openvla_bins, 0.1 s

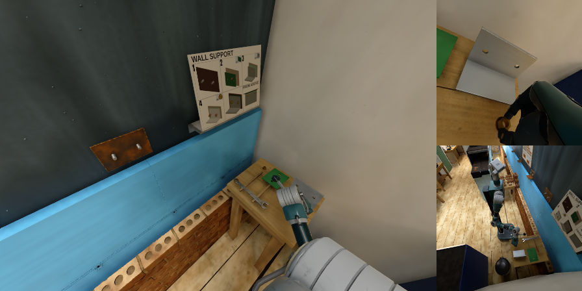R 352 304 700, 0 76 65, 95 -20 23, 6, tips 15 31 124, 16 60 125, 7 44 65, -10 41 57, -22 41 52. Base. Head -32 40. Camera 1542, 0 -77 -64

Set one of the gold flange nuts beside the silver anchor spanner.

120 118 139 128 129 129 0 128 128 128 128 128 128 128 128 128 128 128 128 128 128 128 128 128 128 128 128
